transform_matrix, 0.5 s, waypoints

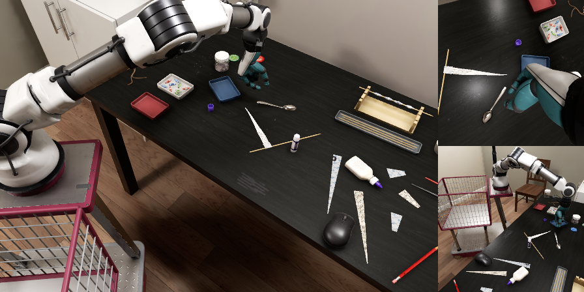R 592 -755 89, -17 -60 -78, 17 76 -63, 7, tips 15 31 124, 15 63 125, 6 44 75, -10 40 66. Camera -313 -539 882, 64 -5 -77, -8 -100 0
matrix: -0.970 0.170 -0.172 0.592 0.240 0.760 -0.604 -0.755 0.028 -0.627 -0.778 0.089; gripper: 0.007; thumb: 0.015 0.031 0.124; index: 0.015 0.063 0.125; middle: 0.006 0.044 0.075; ring: -0.010 0.040 0.066

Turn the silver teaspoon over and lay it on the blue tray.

matrix: -0.978 0.165 -0.127 0.588 0.208 0.781 -0.589 -0.737 0.003 -0.602 -0.798 0.027; gripper: 0.008
